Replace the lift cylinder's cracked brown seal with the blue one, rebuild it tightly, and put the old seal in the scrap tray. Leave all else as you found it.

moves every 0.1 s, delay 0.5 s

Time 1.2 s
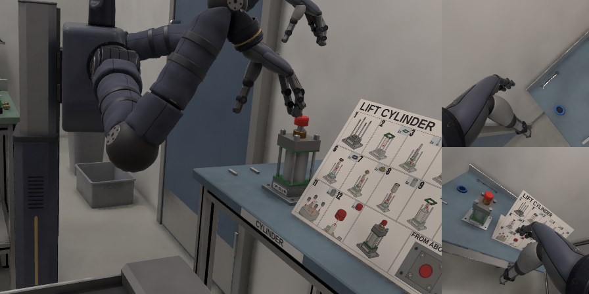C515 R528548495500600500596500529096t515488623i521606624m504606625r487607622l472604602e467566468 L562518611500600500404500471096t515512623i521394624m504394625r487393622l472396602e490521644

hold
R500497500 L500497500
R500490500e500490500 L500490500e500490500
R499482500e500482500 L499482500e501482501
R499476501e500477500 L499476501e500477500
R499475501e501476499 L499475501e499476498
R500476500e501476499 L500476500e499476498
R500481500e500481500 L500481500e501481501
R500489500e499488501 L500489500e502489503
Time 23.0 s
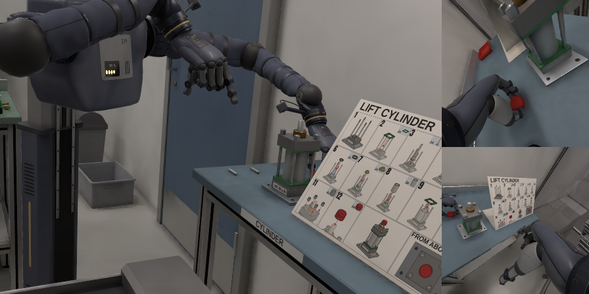C515 R499546513514597522585500447072t515488623i515606624m506544574r490540566l479539560e421525456 L576605573500600500454500589025t516474624i524434625m506434625r490457556l478458550e530536663

Lt501484495i499509497m500508497
Lt500494499i500503499m500503499
Lt500501500i500499500m500499500
Lt500502500i500498500m500498500
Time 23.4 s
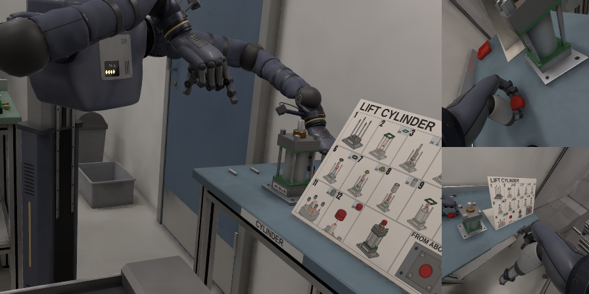C515 R499546513514597522585500447072t515488623i515606624m506544574r490540566l479539560e421525456 L576606573500600500454500589025t516474624i523434625m506433625r490457556l478458550e530537663

Lt500503500i499496500m500497500
Lt500503500i500496500m500496500
Lt500509500i500490500m500491500r500502504l500501503
Lt499507500m500492500r500501504
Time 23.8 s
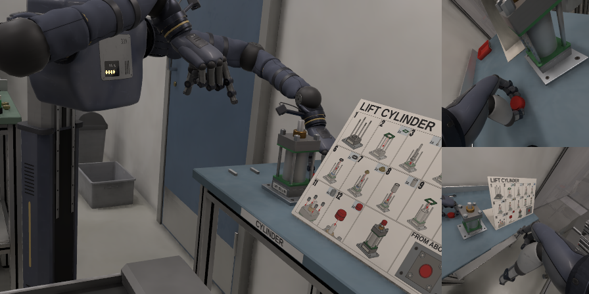C515 R499546513514597522585500447072t515488623i515606624m506544574r490540566l479539560e421525456 L576606573500600500454500589027t516475624i524434625m506433625r490457556l478458550e530537663

Lr500502507l501502506
Ll501501503
Lr500500504
Lr500500502l500500502
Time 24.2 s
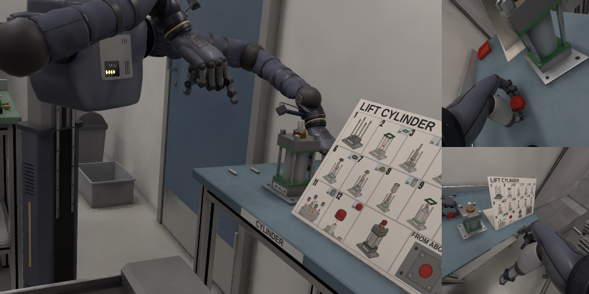C515 R499546513514597522585500447072t515488623i515606624m506544574r490540566l479539560e421525456 L576606573500600500454500589037t516480624i524428625m506427625r490458557l478459551e530537663

L500499500r500500502
L500494500
L500487500r500500501l500500502
L500484501r500500501e500491503
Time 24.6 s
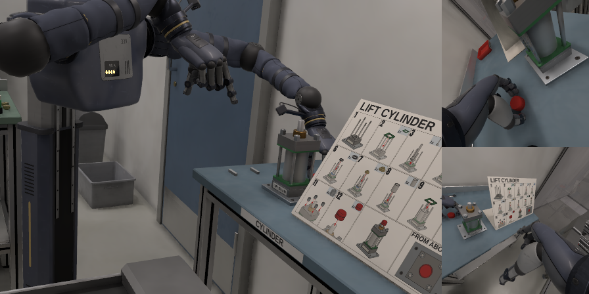C515 R499546513514597522585500447072t515488623i515606624m506544574r490540566l479539560e421525456 L576606573500600500454500589048t515485624i524422625m506422625r490459564l478460556e530537663

L499485501l501500501e500490503
L499490500
L500494499
hold
hold
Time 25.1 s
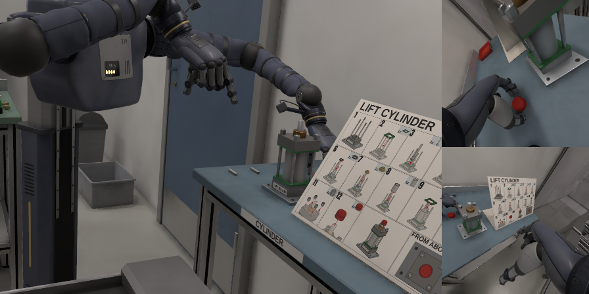C515 R499546513514597522585500447072t515488623i515606624m506544574r490540566l479539560e421525456 L577603573500600500454500589048t515485624i524422625m506422625r490460565l478461559e530535664

hold
Lt500501501i500499501
Lt500506502i498492502m499509497
Lt500516501i495482501m498526480
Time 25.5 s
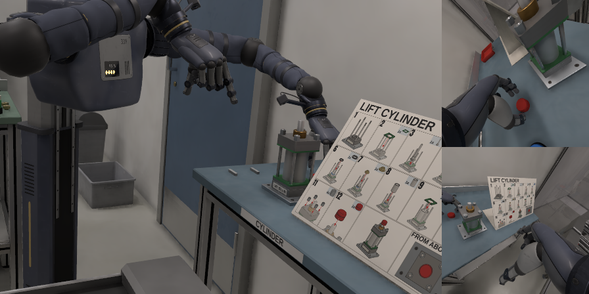C515 R499546513514597522585500447072t515488623i515606624m506544574r490540566l479539560e421525456 L576599573500600500454500589048t515485624i524422625m506422625r490460566l479461559e530534664

Lt500522499i494479499m499532461
Lt500521497i494482496m501522457
Lm501509471
Lm501501489
Lm500501496
Lm500500498
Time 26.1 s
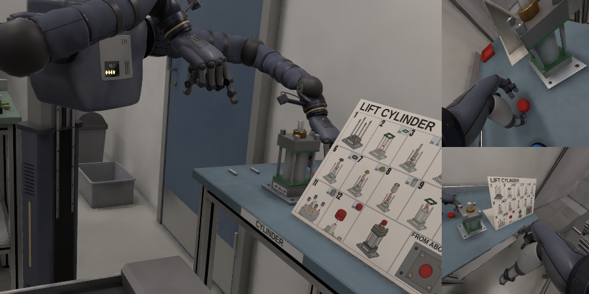C515 R499546513514597522585500447072t515488623i515606624m506544574r490540566l479539560e421525456 L576599573500600500454500589056t515495626i520408627m504441613r490460566l479461559e530533664

hold
hold
hold
hold
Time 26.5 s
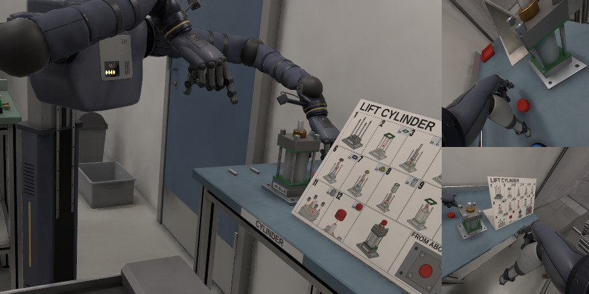C515 R499546513514597522585500447072t515488623i515606624m506544574r490540566l479539560e421525456 L576599573500600500454500589070t515512623i516398625m506456576r490460566l479461559e530533664

L500488501t500491501i499503500
L500476500t500483501i499511500
L498465497500501501500
L493460494499502502500t500487500i500506499
L488460488499505503500t500486500i500508499
L482465482499508506500t500485500i500512500
L479468478498509507500t500487500i500512500e504490486
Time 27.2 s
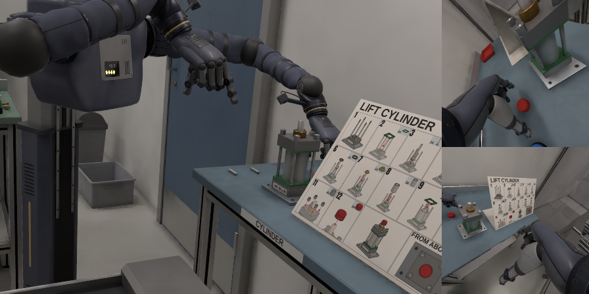C515 R499546513514597522585500447072t515488623i515606624m506544574r490540566l479539560e421525456 L577595573500600500454500589063t515507624i515402626m506456574r490460566l479461559e530532665

L478470477497509507500t500490500i500512500e505490484
L477470476498509507500t500492500i500512500e505490481
L478472478498509507500t500493500i500511500
L482481482498508506500t501495499i501508499m500500499r500500499
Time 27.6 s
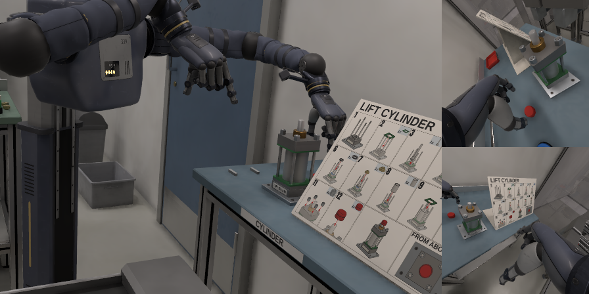C515 R499546513514597522585500447072t515488623i515606624m506544574r490540566l479539560e421525456 L574581571497600499457500591042t515491624i515412625m506456574r490460566l479461559e530528664

L487491487499506505500t501500500i500503500m501500500r500501500
L494501494t500496499i500506499m501500500r500500499
L499505498t501484496i502517495m500500498r500500498l500500498
L500504500499500500500t499498500i500503499m499500500r500499500l500500501
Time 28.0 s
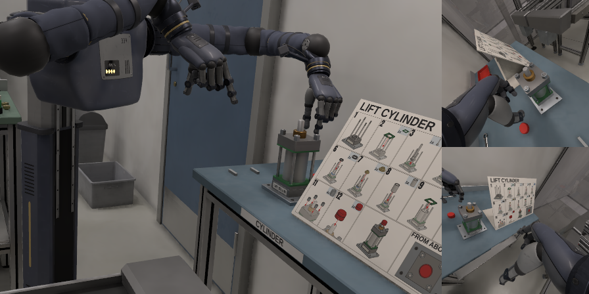C515 R499547513514597522585500447072t515488623i515606624m506544574r490540566l479539560e421525456 L564567560487599496470499596020t515477624i515427626m506456574r490460566l479461559e532524657

Lt501490497i502509497m499500498r500500499l500500499
Lt499508502i498489503m500500502r500500501l500500501
Lm500500501
Lr500500501
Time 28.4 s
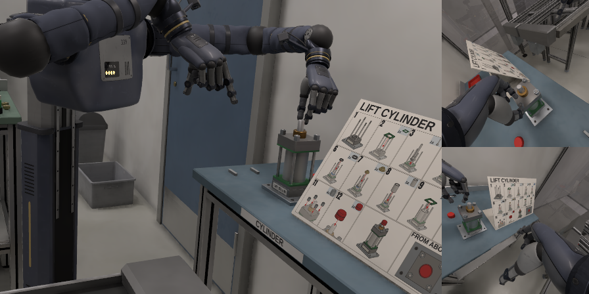C515 R499546512514597522585500447072t515488623i515606624m506544574r490540566l479539560e421525456 L558563554480598496479499598010t515471624i515437625m507457574r490460565l479461559e534524652

Lt500504501
Li500499500
hold
hold
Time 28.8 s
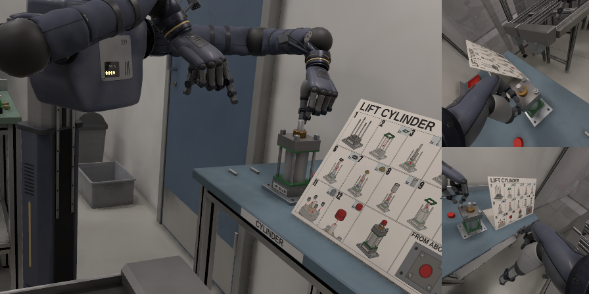C515 R499546513514597522585500447072t515488623i515606624m506544574r490540566l479539560e421525456 L558563554480598495479500598000t516463622i517444623m506456573r490460565l479461558e533524653

L500504500
L499508500
L499509500
L500509500
L500507500
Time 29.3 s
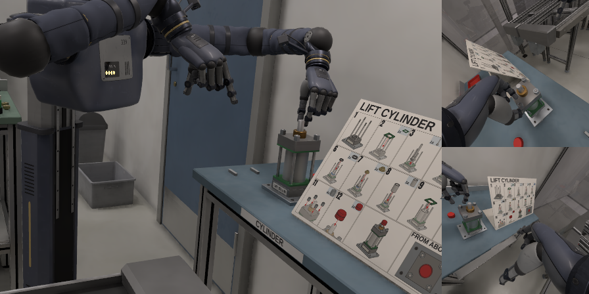C515 R499546513514597522585500447072t515488623i515606624m506544574r490540566l479539560e421525456 L558563554480598495479500598012t515472624i515435625m506456574r490460566l479461559e533524653

L500504500
hold
hold
hold
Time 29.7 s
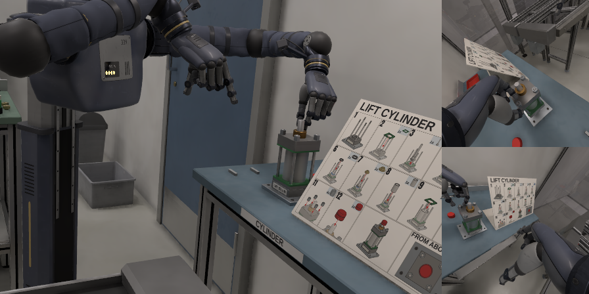C515 R499546513514597522585500447072t515488623i515606624m506544574r490540566l479539560e421525456 L558567554480598495479500598012t515472624i515435625m506456574r490460566l479461559e533526653

Lt500495500i500504500
hold
Lt500495500i500504500
Lt500496500i501505500
Lt500496500i500499500
Lt500496500i500499500
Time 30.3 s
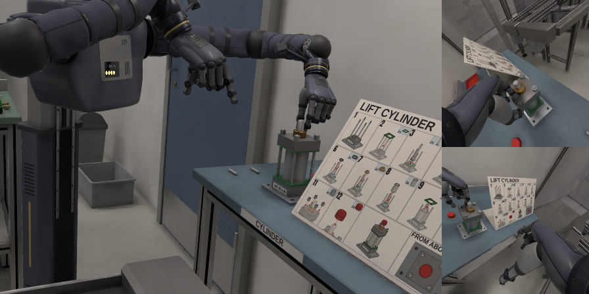C515 R499546513514597522585500447072t515488623i515606624m506544574r490540566l479539560e421525456 L558568554480598495479500598011t515472624i515435625m506456574r490460566l479461559e533526653

Lt499500500i500502500
Lt500495498i501509498m500500499
Lt501492497i502512497m500500497r500500497l500500497
Lt501493498i501509497l501500497
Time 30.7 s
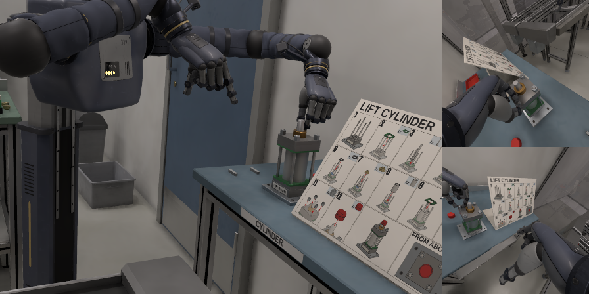C515 R499546513514597522585500447072t515488623i515606624m506544574r490540566l479539560e421525456 L558568554480598495479500598004t515467624i515438626m506456574r490460566l479461559e533526653

L499500501500491500500t501493498i501509497m500500497r500500497
L499500502500476500500m500500497r500500497l501499498e497488513
L499500502500465500500t501492497i502509497m500500497l500500498
L499500502500462500500t501490497i502511497m500500497r500500497l500500498
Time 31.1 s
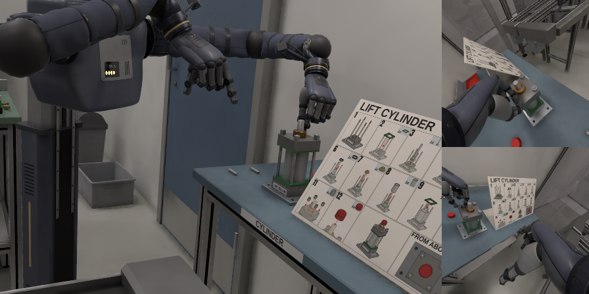C515 R499546513514597522585500447072t515488623i515606624m506544574r490540566l479539560e421525456 L558568554480598495479500598002t515464624i516439626m506456574r490460566l479461559e533526653

L499500502500461500500t502489497i502513496m500500497r500500497l500500498
L499500501500460500500t503488496i502515495m500500497l500499498
L499500501500457500500t503487496i502517494m500500497r500499498l500499498
L499500501500453500500t503485495i502518493m500500497l500499498
